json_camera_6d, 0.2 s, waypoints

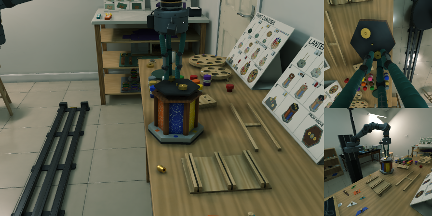R 29 -108 1027, 1 90 43, -74 30 -61, 25. Base. Camera 1360, 0 -90 -43
{"arm": {"position": [0.029, -0.108, 1.027], "rotation": [0.677, 0.308, -0.669, -0.736, 0.301, -0.606], "gripper": 0.025}, "base": [0.000, 0.000, 0.000]}

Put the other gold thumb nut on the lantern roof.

{"arm": {"position": [0.029, -0.109, 1.028], "rotation": [0.335, 0.403, -0.852, -0.942, 0.156, -0.297], "gripper": 0.018}, "base": [0.000, 0.000, 0.000]}
